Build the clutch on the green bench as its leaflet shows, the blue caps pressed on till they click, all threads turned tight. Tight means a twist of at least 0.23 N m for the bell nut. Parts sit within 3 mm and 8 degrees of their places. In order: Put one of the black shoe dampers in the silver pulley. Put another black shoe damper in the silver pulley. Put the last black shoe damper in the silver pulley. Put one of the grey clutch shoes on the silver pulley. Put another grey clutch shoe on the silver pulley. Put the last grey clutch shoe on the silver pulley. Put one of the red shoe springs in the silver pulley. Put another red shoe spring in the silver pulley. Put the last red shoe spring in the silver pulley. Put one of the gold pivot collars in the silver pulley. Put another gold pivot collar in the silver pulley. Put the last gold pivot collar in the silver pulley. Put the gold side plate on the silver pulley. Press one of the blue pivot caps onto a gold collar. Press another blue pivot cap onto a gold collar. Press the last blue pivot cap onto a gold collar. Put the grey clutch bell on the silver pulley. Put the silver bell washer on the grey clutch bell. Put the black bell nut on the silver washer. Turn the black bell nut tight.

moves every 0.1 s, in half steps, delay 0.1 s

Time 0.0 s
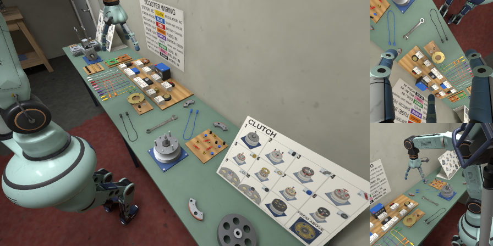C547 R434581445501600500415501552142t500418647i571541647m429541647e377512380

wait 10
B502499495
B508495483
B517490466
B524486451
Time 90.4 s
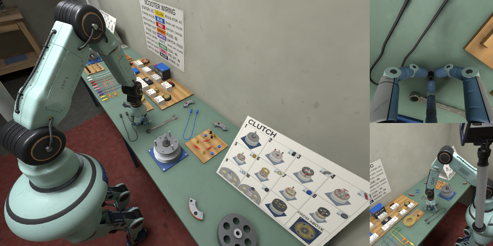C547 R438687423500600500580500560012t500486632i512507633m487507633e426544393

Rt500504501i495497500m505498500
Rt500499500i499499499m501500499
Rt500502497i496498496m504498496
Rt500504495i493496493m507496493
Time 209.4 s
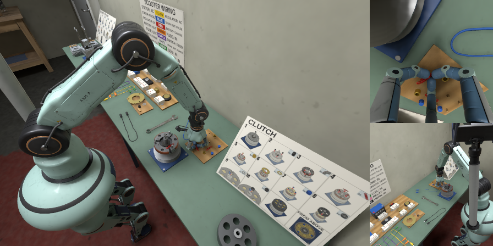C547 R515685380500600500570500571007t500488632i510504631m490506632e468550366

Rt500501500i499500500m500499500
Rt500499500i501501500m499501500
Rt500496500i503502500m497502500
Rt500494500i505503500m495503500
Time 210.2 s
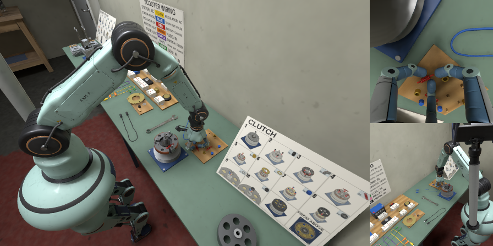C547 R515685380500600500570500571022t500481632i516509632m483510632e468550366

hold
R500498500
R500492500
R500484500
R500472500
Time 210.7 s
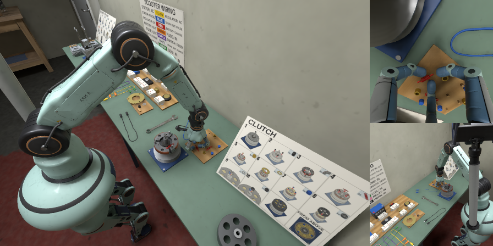C547 R515684380500600500570500571023t500480632i517510633m483510632e467549366

R498464501
R500470500
R500486500
R500502500
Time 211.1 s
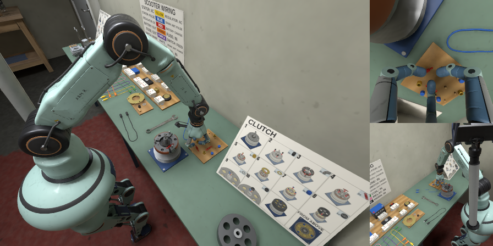C547 R515678380500600500570500571023t500480632i517510633m483510632e464545365

R501510502
R501508502
hold
hold
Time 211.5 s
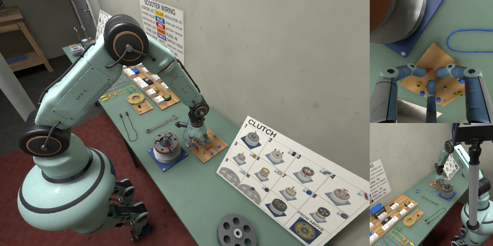C547 R515679380500600500570500571023t500480632i517510633m483510632e465546366

hold
hold
R499502498500506500500
R499502498500512500500
R499500498500524500500
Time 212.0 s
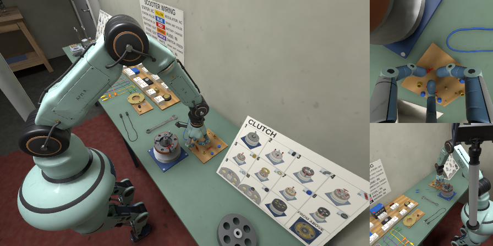C547 R515679380500600500573500568023t500480632i517510633m483510632e465546365

R501500498500536500500
R501500498500548500500
R501502498500558500500
R503502497500572500500
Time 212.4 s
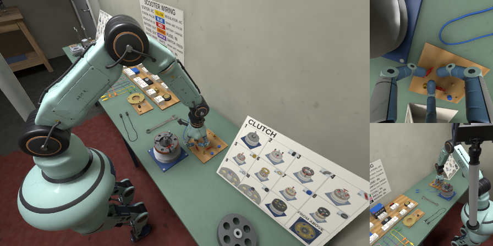C547 R515679379500600500592500539023t500480632i517510633m483510632e465546365

R503502497501580502500
R503500495501582502500
R503500495500584500500
R503502495500584500500
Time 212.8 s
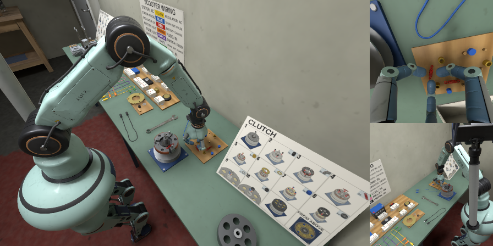C547 R515680378500600500597500478023t500480632i517510633m483510632e466547365

R501502496500584500500
R503502495500584500500
R503500495500584500500
R503500495498584501500
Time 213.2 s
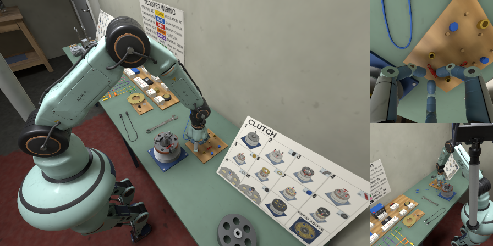C547 R516680377500600501564500423023t500480632i517510633m483510632e466547364

R503500497498582501500
R501502498500582500500
R503502495500582500500
R503502495500584500500
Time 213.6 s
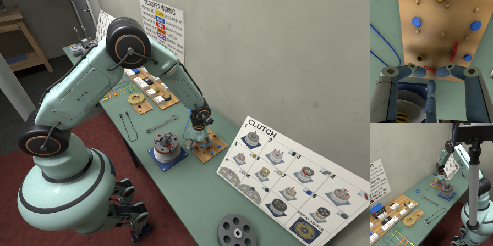C547 R516680376500600500506500400023t500480632i517510633m483510632e467547364

R503502495500584500500
R501500496500584500500
R501500498500580500500
R503502497498574501500
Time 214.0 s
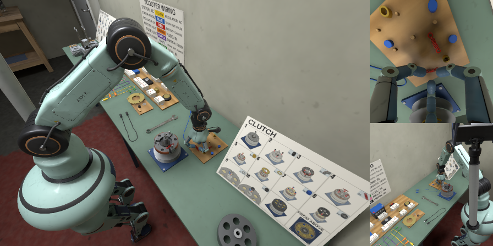C547 R517681375500600501446501416023t500480632i517510633m483510632e467547363

R503502497498564501500
R501500498500554500500
R499500498500542500500
R499500498500528500500
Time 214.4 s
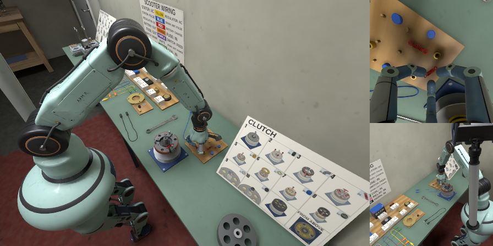C547 R517681375500600500417500445023t500480632i517510633m483510632e467548363

R502500499500516500500
R502500499
R500500500500502500500
hold
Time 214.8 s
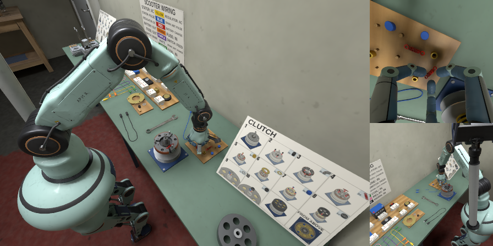C547 R517681375500600500413500452023t500480632i517510633m483510632e467548363

hold
hold
R496498501500498500500t500499500i502501500m499501500
R492496502500496500500
R490494503
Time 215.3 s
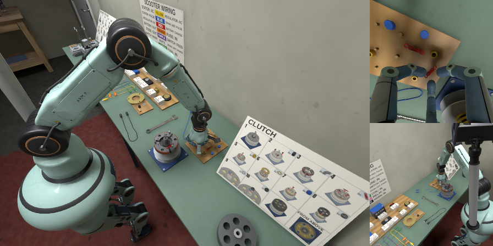C547 R517680375500600500413500450025t500480632i518510633m482510632e467547363

R490494503500498500500
R492496502
hold
hold
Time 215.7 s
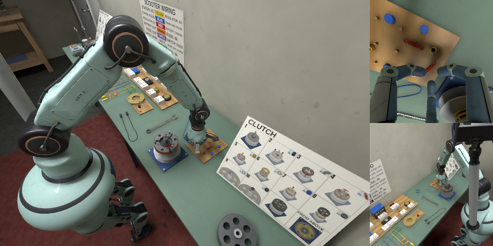C547 R515679375500600500414500450026t500480632i518511633m482511632e466546363

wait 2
R502506499500498500500
R502514499500496500500
R500520500
R501524502
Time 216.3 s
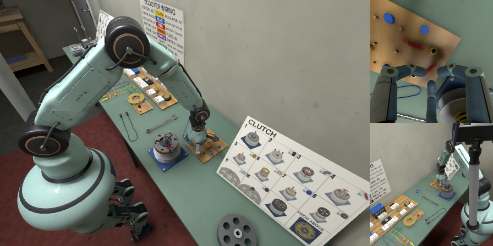C547 R515681375500600500415500448026t500480632i518511633m482511632e467548363

R501522502
R500516500
R499508498
hold
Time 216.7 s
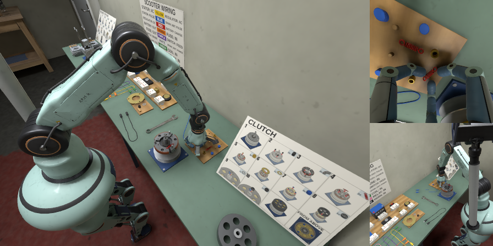C547 R515686375500600500415500448026t500480632i518511633m482511632e469550364

R500500500
hold
Rt500505500i496498500m504498500
hold
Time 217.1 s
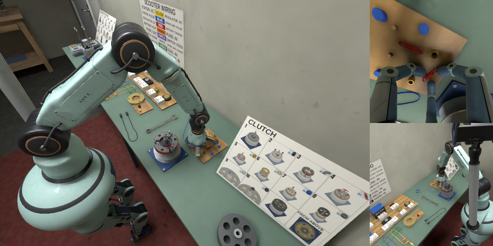C547 R515686375500600500415500448025t500480632i518510633m483510632e469550364

Ri496497500m504498500
Rt500504500i496497500m504497500
Ri496497500m504497500
Rt500503500i496498500m504497500
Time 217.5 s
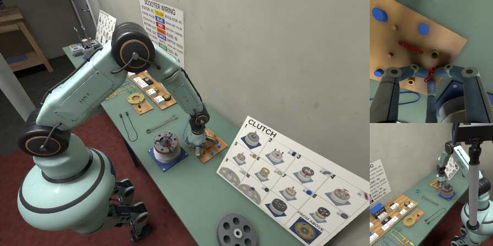C547 R515686375500600500415500448014t500486632i513507633m487508633e469550364

Rt500499500i499500500m500499500
Rt500502499i497498498m502498498
Rt500503498i497497497m503498497
Rt500504498i496497497
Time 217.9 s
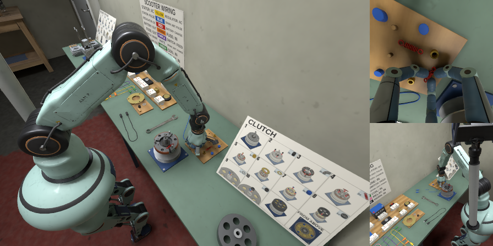C547 R515686375500600500415500448011t500486633i511507632m489507632e468550364

R500500500498498501500
R500494500m502498499
R500486500500496500500i498497498m501497499
R499484498500484500500
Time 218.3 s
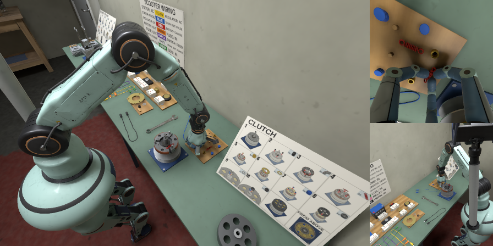C547 R515684375500600500416500446009t500486632i510507632m490507632e468549364

R501490496500470500500
R504496491500456500500
R504502486500450500500
R504506491500454500500
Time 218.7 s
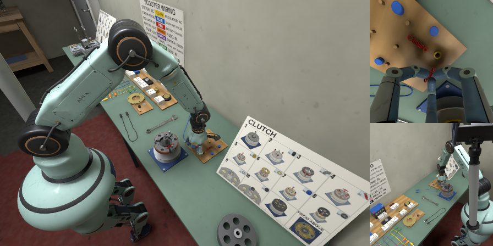C547 R516683373500600500435500424009t500486632i510507632m490507632e468548363

R501510496500462500500
R499512498500476500500i500496499m500497499
R499512498500488500500
hold
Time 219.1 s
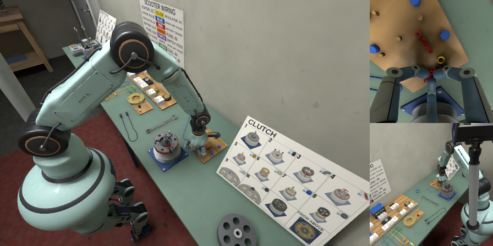C547 R516685373500600499452500412009t500486632i510507632m490507632e469550363

hold
R500500500500500500500
hold
Ri500497499
Rt500501500i500499500m500499500
Rt500499500i501501500m499501500
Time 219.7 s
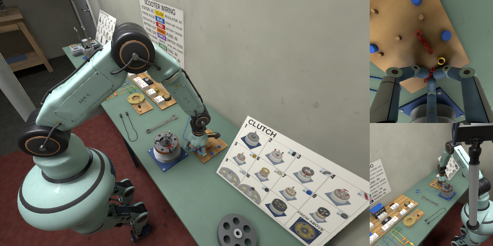C547 R516685373500600500452500412009t500486632i510507632m490507632e469550363

Rt500496500i503502500m497502500
Rt500494500i505503500m495503500
Rt500488501i510505500m491505500
Rt500493500
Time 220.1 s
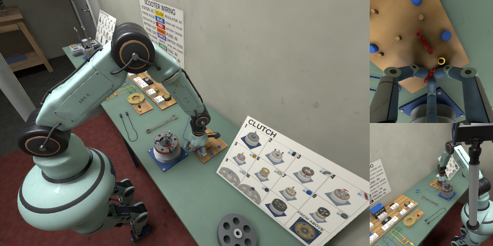C547 R516685373500600500452500412018t500482632i514509632m487509632e469550363

Rt500496500m494502501
hold
Rm498500501
hold
